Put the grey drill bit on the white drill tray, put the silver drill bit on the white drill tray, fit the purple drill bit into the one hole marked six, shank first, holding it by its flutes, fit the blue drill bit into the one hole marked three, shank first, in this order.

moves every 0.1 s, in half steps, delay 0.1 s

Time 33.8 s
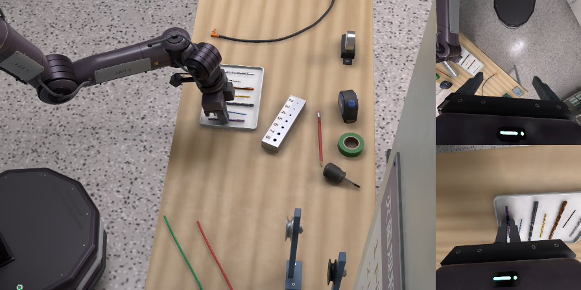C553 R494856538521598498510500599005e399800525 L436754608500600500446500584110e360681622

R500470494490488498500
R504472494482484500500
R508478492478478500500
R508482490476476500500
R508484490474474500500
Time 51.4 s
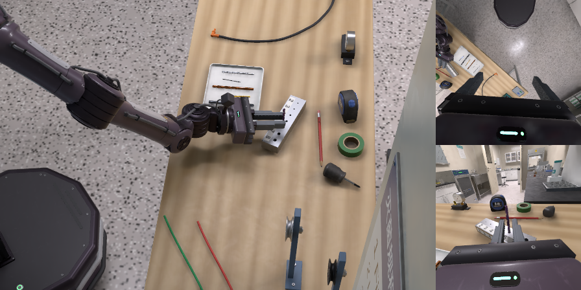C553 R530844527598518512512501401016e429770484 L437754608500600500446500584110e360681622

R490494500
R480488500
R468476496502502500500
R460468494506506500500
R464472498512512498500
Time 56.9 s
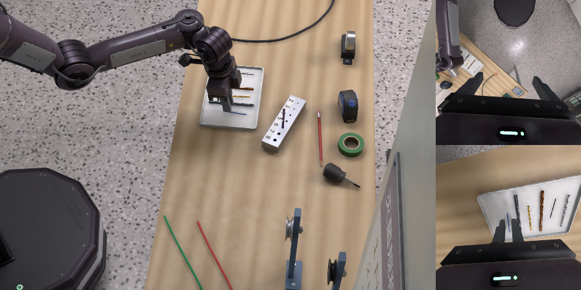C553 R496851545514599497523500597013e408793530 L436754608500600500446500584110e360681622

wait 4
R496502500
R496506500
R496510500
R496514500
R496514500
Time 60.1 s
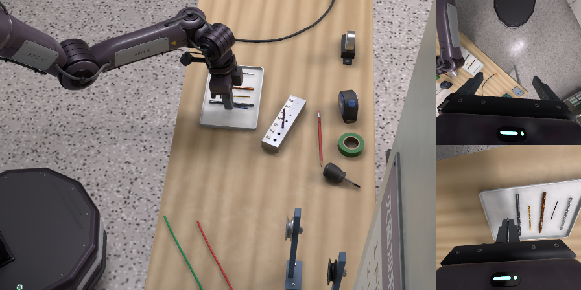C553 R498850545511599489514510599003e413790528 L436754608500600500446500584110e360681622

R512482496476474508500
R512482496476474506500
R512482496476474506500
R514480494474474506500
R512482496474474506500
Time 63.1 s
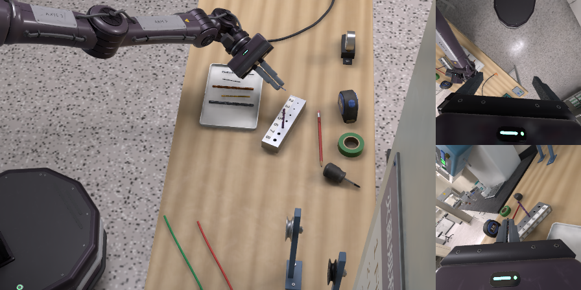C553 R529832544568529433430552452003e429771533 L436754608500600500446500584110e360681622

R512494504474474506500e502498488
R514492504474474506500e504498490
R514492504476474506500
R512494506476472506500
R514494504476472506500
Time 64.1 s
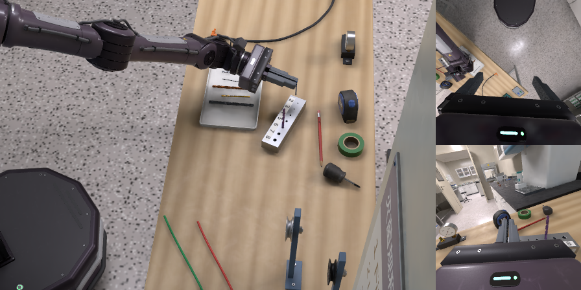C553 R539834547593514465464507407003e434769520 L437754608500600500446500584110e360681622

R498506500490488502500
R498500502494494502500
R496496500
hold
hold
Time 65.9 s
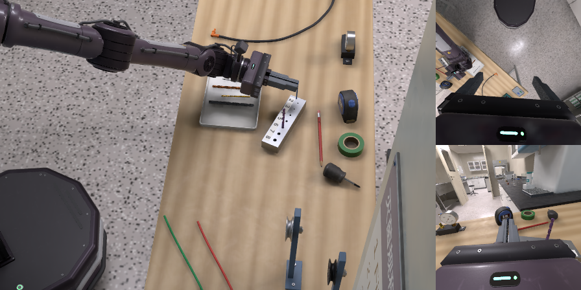C553 R539836547595514471471500404003e434768519 L437754608500600500446500584110e360681622

R490498482
R490500474500500498500
R488502474
R490502482
R494502494
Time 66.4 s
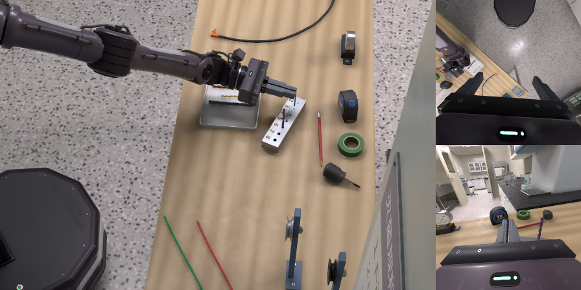C553 R538837542595513471471500404003e435767514 L437754607500600500446500584110e360681622

hold
hold
hold
hold
hold
R496498500
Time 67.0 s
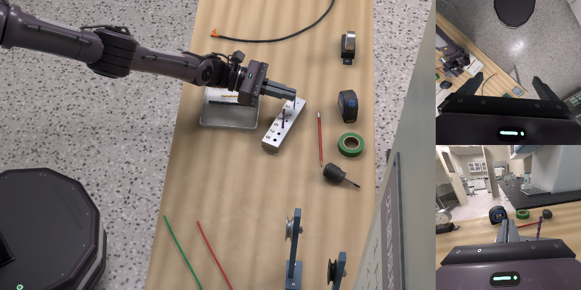C553 R538838542595513471471500404003e435768514 L436754608500600500446500584110e360681622

R496500502500500498500
R496500502
R496500500
R496502500
R494502500
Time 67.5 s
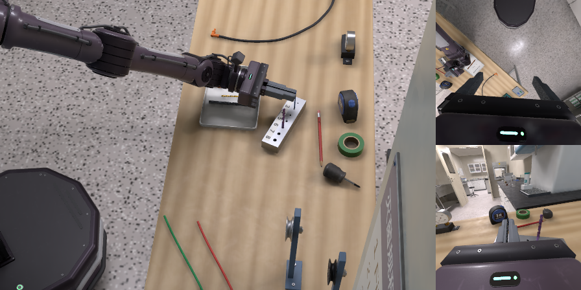C553 R538839542595512471471500404003e434769515 L437754608500600500446500584110e360681622

R494500500
R494502500
R496504500
hold
R496496500
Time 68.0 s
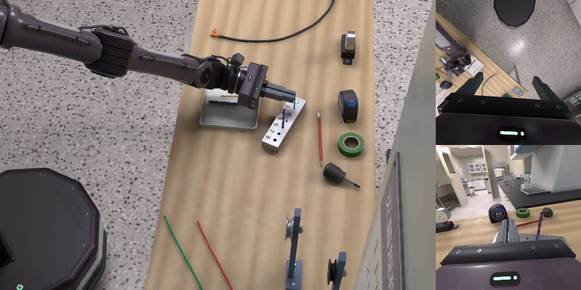C553 R537840542595512471471500404003e433770517 L436754608500600500446500584110e360681622

hold
hold
hold
hold
R496498500
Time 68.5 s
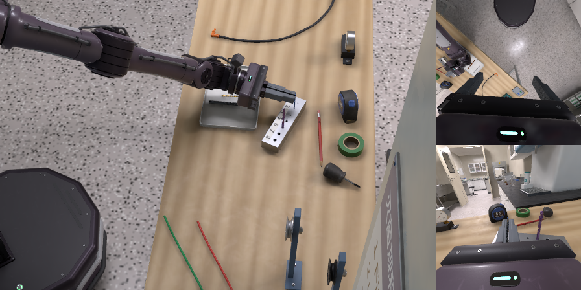C553 R538840542595512471471500404003e433770517 L436754608500600500446500584110e360681622

R496500500
R496504500500500502500
R496504500
R496506500
R494506500
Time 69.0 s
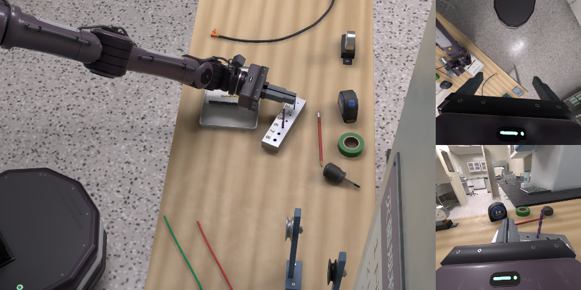C553 R538842542595513471471500404003e432772519 L436754608500600500446500584110e360681622

R494506500
R496504500
R496502500
R494500500
R494500500
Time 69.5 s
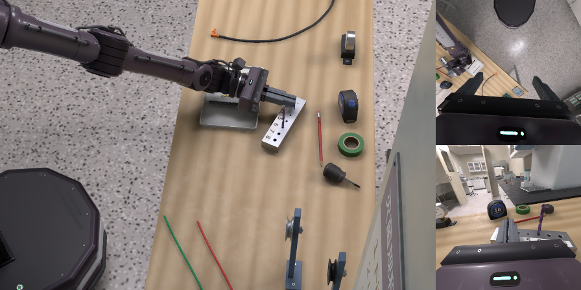C553 R538844542595513471471500404003e430775521 L436754608500600500446500584110e360681622

hold
hold
R494498500500500500510
hold
hold
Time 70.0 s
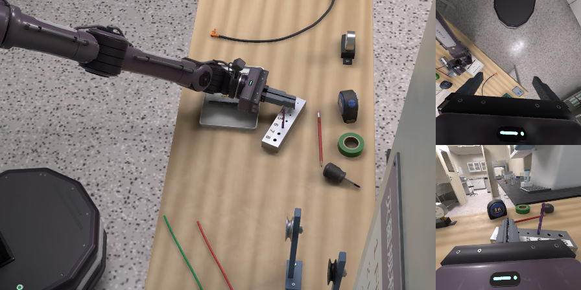C553 R538845542595512471471500404003e429776522 L436754608500600500446500584110e360681622

hold
hold
R496492500
hold
hold
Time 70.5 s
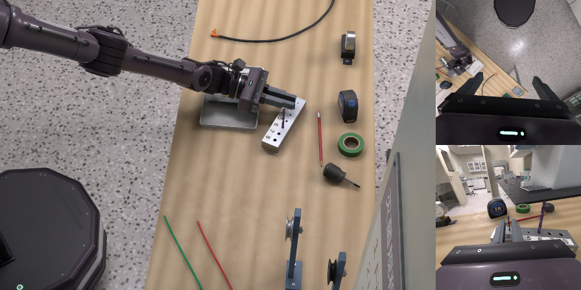C553 R538845542595513471471500404013e429776522 L437754608500600500446500584110e360681622

hold
hold
hold
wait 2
R492494498
hold
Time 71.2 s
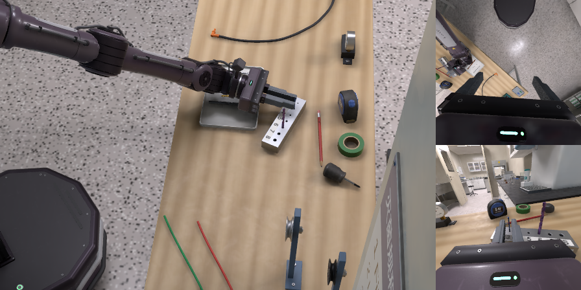C553 R538845542595513471471500404013e429775522 L437754608500600500446500584110e360681622

hold
hold
R488490502
R480484504
R468470506
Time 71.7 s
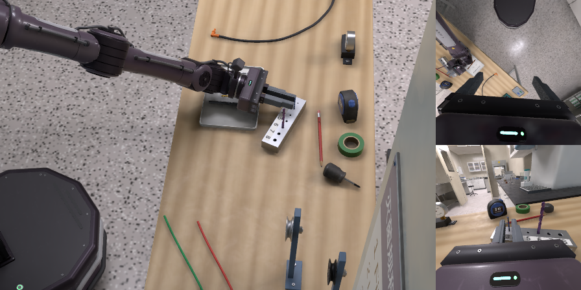C553 R537844542595513471471500404013e430774520 L437754608500600500446500584110e360681622

R454456512500500498517
R444440514
R440428516500500500540
R448428514500500500540
R458436512500502498540
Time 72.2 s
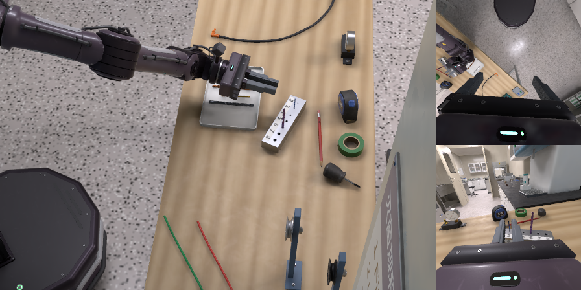C553 R523830546595513471471500404022e440758504 L436754608500600500446500584110e360681622

R472456510498502498530
R484474506
R492488502500500500500
hold
hold
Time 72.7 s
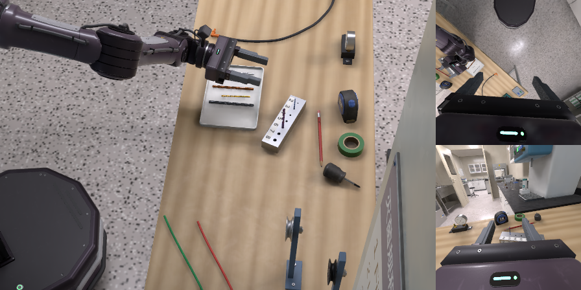C553 R518822547595513471471500404059e441754501 L437754608500600500446500584110e360681622

hold
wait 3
R498498500
R500500502
hold
hold
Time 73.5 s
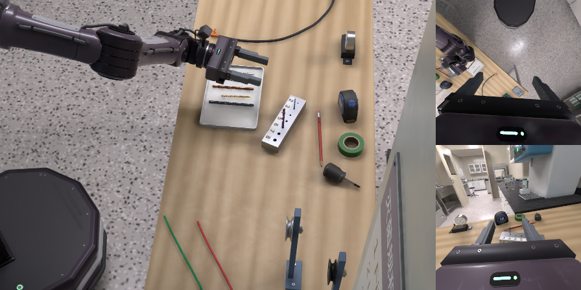C553 R519822548595513471470500404059e441754501 L437754608500600500446500584110e360681622

hold
hold
hold
hold
hold
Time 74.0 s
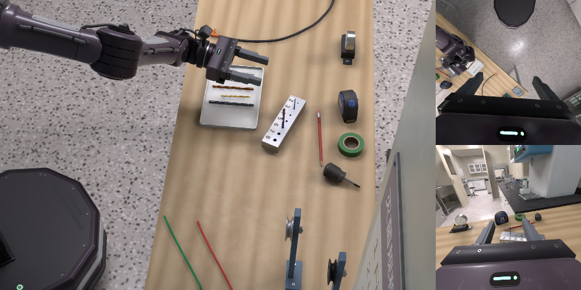C553 R519822548595513471471500404059e441754501 L436754608500600500446500584110e360681622

hold
hold
hold
hold
hold
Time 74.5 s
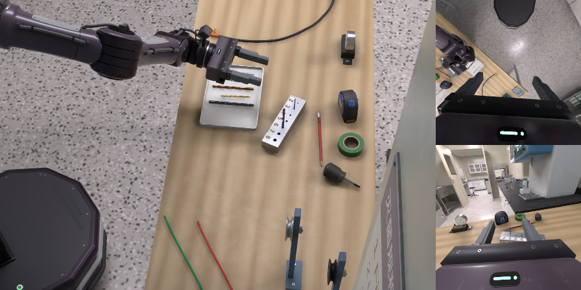C553 R519822548595513471471500404059e441754501 L436754608500600500446500584110e360681622

done
